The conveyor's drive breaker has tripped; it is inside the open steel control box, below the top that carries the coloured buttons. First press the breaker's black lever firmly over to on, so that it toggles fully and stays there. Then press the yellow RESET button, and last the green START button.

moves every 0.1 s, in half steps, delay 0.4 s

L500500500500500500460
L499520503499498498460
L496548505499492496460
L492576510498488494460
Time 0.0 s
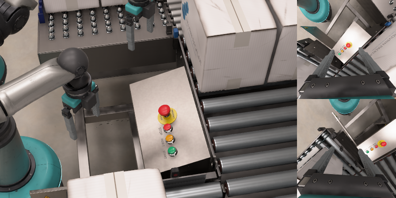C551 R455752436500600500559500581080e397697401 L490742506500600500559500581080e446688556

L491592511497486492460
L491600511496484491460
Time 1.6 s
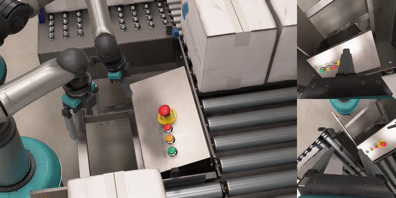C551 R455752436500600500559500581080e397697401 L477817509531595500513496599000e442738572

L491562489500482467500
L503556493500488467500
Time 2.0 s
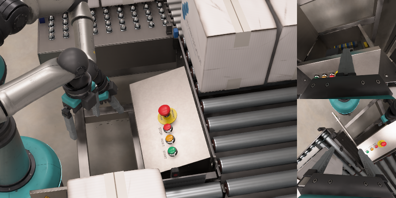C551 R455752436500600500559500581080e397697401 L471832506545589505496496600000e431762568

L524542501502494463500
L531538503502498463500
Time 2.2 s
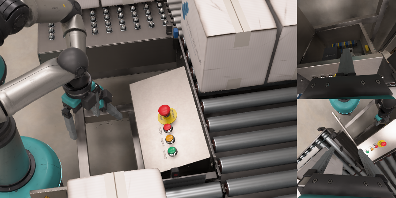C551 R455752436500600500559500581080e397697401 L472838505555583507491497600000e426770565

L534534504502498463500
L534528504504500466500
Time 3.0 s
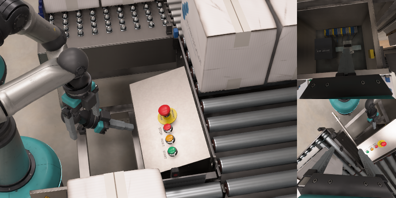C551 R455752436500600500559500581080e397697401 L483853507587547514484500599000e414786551

hold
hold
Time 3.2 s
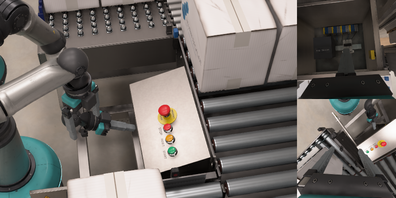C551 R455752436500600500559500581080e397697401 L484853507588545513485500599000e414786550

L503502501502500499500
L519516504502502499500
L540532507
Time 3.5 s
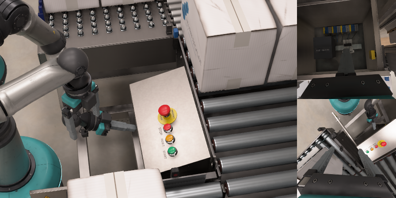C551 R455752436500600500559500581080e397697401 L484853507588545513485501599000e414786550

L557544510501504497500
L563550511501506497500
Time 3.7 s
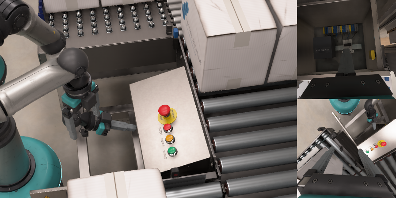C551 R455752436500600500559500581080e397697401 L484854507588545514485500599000e414786550

L561548512
L557542510499504498500
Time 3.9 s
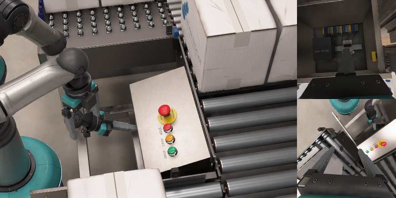C551 R455752436500600500559500581080e397697401 L490858509589544513486500599000e415787548

L550530507
L540520507
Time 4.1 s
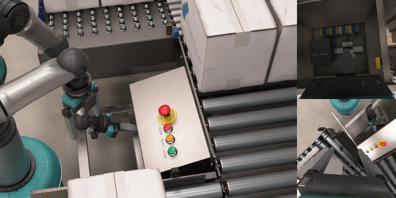C551 R455752436500600500559500581080e397697401 L495862510590543512487500599000e418788544

L538512506
L538508506
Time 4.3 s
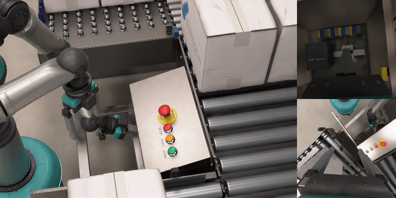C551 R455752436500600500559500581080e397697401 L501866511590542510489500599000e421789538

L538506506
L534502504
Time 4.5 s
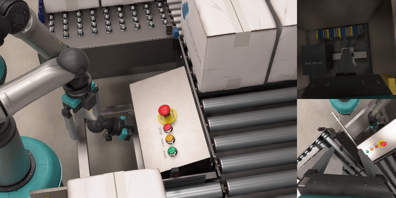C551 R455752436500600500559500581080e397697401 L507869512590542510489500599000e423790534

L523496502501500497500
L508488502500502493500
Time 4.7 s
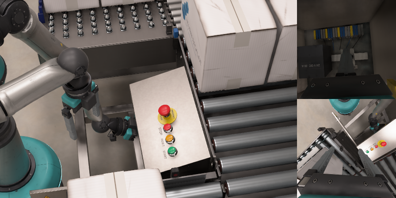C551 R455752436500600500559500581080e397697401 L511870513590542510489500599000e425789531

L500484500502500492500
L501484502502500492500
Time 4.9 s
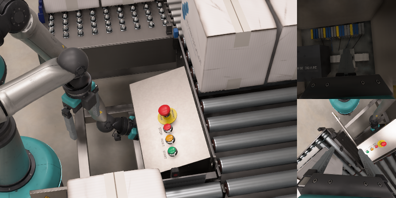C551 R455752436500600500559500581080e397697401 L514870513590542510489500599000e427789528

L502484499501500490500
L503480501501500490500
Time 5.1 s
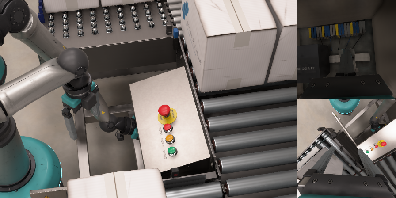C551 R455752436500600500559500581080e397697401 L515869513591539510489500599000e428789527

L506476501502500489500
L508476502501500487500
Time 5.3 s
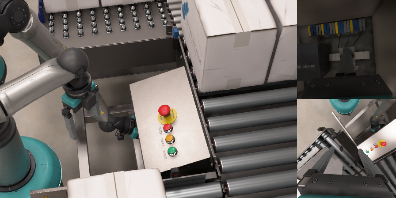C551 R455752436500600500559500581080e397697401 L515867513593537510490500599000e427789528

L506480501499500488500
L502486499501500490500
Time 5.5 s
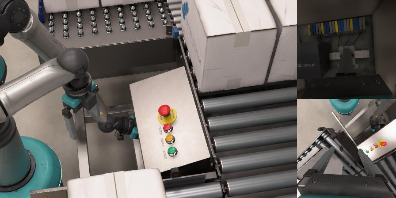C551 R455752436500600500559500581080e397697401 L514865513594534510490500599000e427789528

L500490500
hold
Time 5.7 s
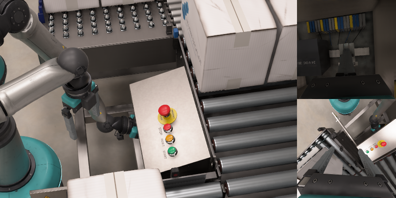C551 R455752436500600500559500581080e397697401 L515863514595530510489500599000e427789528

L503490501
hold
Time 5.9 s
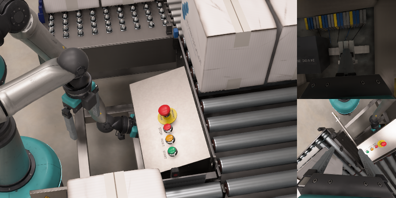C551 R455752436500600500559500581080e397697401 L515863513596527510490500599000e427790527

L497490499
L474492498
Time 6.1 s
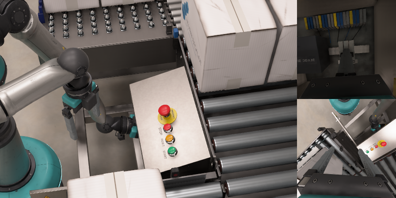C551 R455752436500600500559500581080e397697401 L515862513596527510490500599000e427790527

L444490492
L418488478499500503500
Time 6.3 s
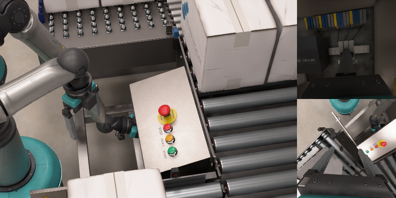C551 R455752436500600500559500581080e397697401 L515862513596528510490500599000e427789528

L409486464499500510500e464498555
L413472452499500513500e471494550
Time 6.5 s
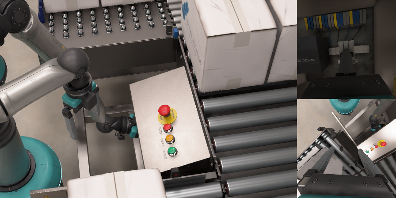C551 R456752436500600500559500581080e397697401 L514862513596527510489500599000e426790529

L419464443499500517500e474494541
L431452443498500523500e482494534
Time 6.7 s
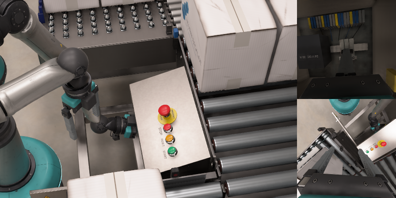C551 R455752436500600500559500581080e397697401 L505860511596528510489500599000e421790535

L439444440498500526500e491492525
L451434444496500527500
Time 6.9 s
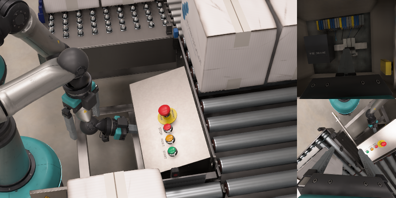C551 R455752436500600500559500581080e397697401 L496857506594532510489500599000e418789541

L463426445497498531500
L482418452496496534500
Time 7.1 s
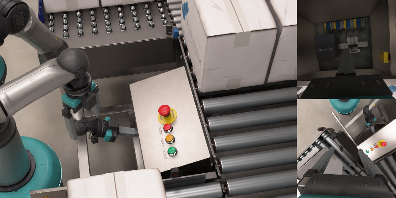C551 R455752436500600500559500581080e397697401 L487851498590542510489500599000e416789544

L498416453496496534500e537496480
L520418458496498534500
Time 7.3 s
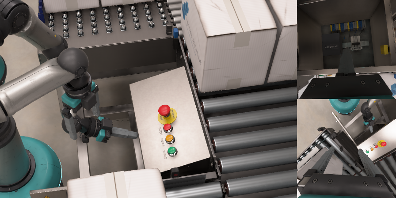C551 R455752436500600500559500581080e397697401 L482844492585552509489500599000e416788546

L540424459496500534500
L557430462495502532500
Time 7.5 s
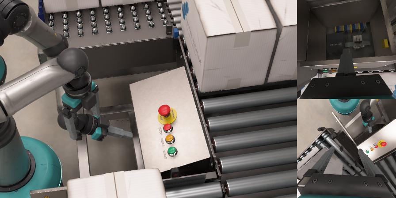C551 R455752436500600500559500581080e397697401 L480837488579560510488500599000e417787546

L566436466496502529500
L574442470497502528500
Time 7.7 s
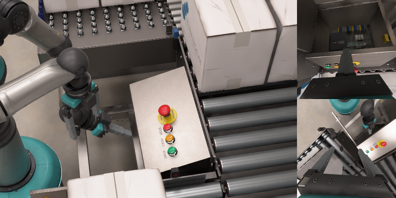C551 R455752436500600500559500581080e397697401 L483826482569572509487500599000e423787543

L578448472498502526500
L569456478496502519500
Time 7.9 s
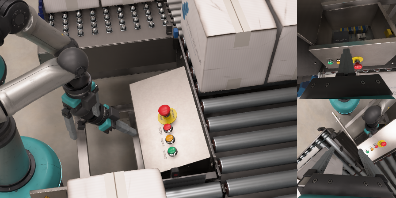C551 R455752436500600500559500581080e397697401 L488821479562578507488501599000e429785538

L557466484496502515500
L537480490498502511500
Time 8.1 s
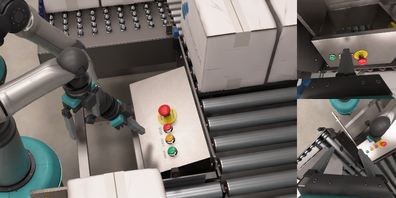C551 R455752436500600500559500581080e397697401 L498813476552585505489501599000e437783532

L523490494
hold
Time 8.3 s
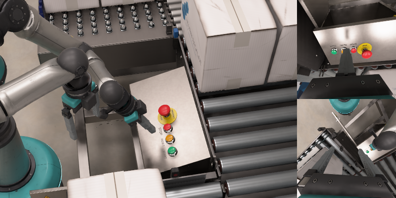C551 R455752436500600500559500581080e397697401 L504809474547588504489501599000e443779526

L504498499
L500500500500500500500
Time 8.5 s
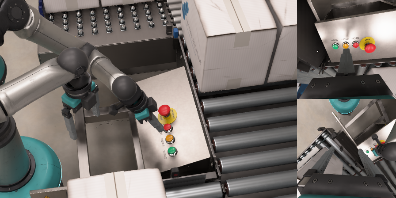C551 R455752436500600500559500581080e397697401 L508807473543590503490502599000e446777523

L500500500
hold
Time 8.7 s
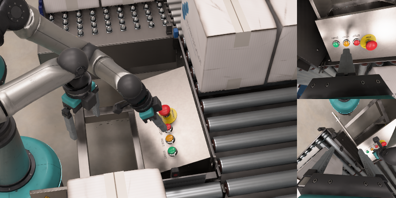C551 R455752436500600500559500581080e397697401 L509806473543590503490502599000e447776523

hold
L507520500
L512540499
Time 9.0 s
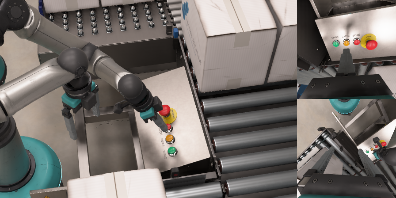C551 R455752436500600500559500581080e397697401 L509806473543590503490502599000e447776523

L513548501
L513544501
L510534501
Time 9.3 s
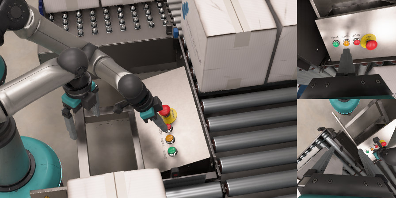C551 R455752436500600500559500581080e397697401 L509806473543590503490502599000e447776523

L507526500e499500503
L507522500
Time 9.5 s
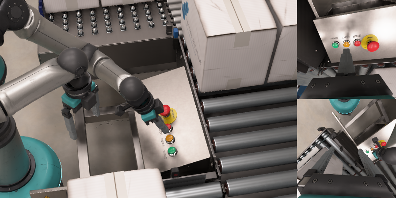C551 R455752436500600500559500581080e397697401 L511813473542590503490502599000e446777523

L507518503
L506512501
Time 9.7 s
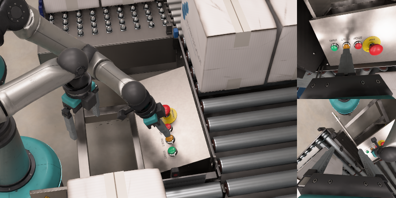C551 R455752436500600500559500581080e397697401 L512816473542591503490502599000e445778522

hold
hold
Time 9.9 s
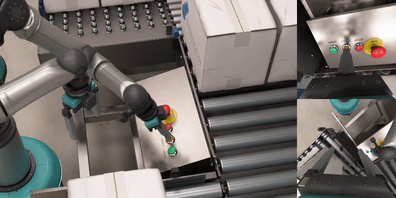C551 R455752436500600500559500581080e397697401 L513819473543590503490502599000e445778523

L499490498
L493472493
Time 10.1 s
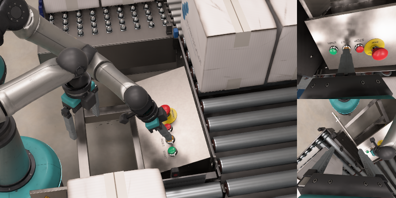C551 R455752436500600500559500581080e397697401 L513819473543590503490502599000e445778523

L493468471
L498480451
L503496447
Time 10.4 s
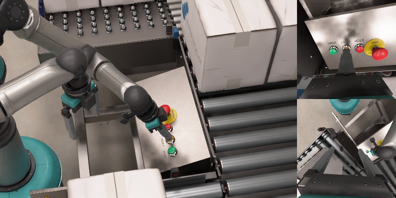C551 R455752436500600500559500581080e397697401 L513819473542591503490502599000e446778522

L506506458
L505516475
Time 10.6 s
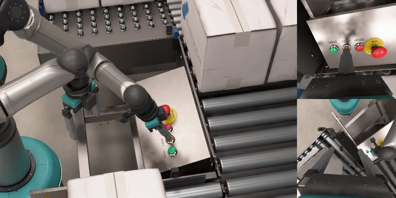C551 R455752436500600500559500581080e397697401 L512816472543590503490502599000e446777521

L508522490
L508526497
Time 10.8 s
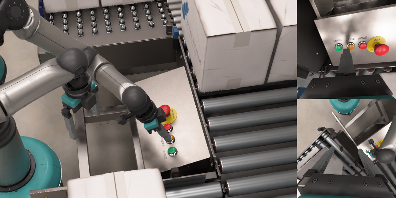C551 R455752436500600500559500581080e397697401 L513815465543590503490502599000e447776515

L507524500
L503516501
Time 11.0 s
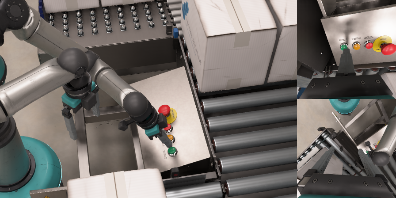C551 R455752436500600500559500581080e397697401 L513815462542590503490502599000e448776512

hold
hold
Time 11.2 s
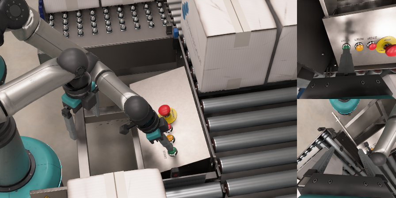C551 R455752436500600500559500581080e397697401 L514819462543590503489502599000e447776512

L494486499
L486460500500500500540
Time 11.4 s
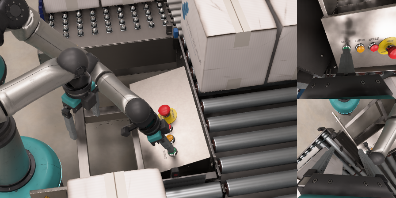C551 R455752436500600500559500581080e397697401 L515819462543590503489502599000e447776512

L478442507496500498540
L473438518491500497540
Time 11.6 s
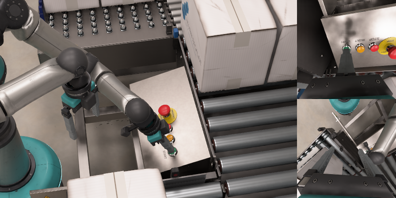C551 R455752436500600500559500581080e397697401 L515819462543590503490502599000e447776512

L471444529487500494540
L469450533483500492540e488508561
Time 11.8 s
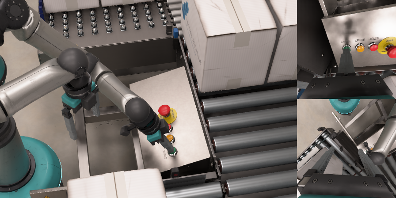C551 R455752436500600500559500581080e397697401 L513816461543590503490502599000e447776512

L467452537481500493540
L468454538481498493540
